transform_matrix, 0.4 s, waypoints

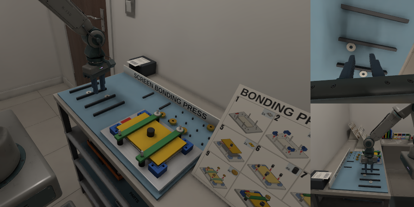R 485 194 881, 0 -1 -100, -97 -25 1, 31. Base. Camera 121 -455 1323, 62 54 -58, 69 -72 7
matrix: 0.250 -0.968 -0.005 0.485 -0.968 -0.250 -0.011 0.194 0.009 0.008 -1.000 0.881; gripper: 0.031
base: 0.000 0.000 0.000

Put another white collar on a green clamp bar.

matrix: 0.025 -1.000 -0.006 0.470 -1.000 -0.025 -0.009 0.263 0.009 0.006 -1.000 0.868
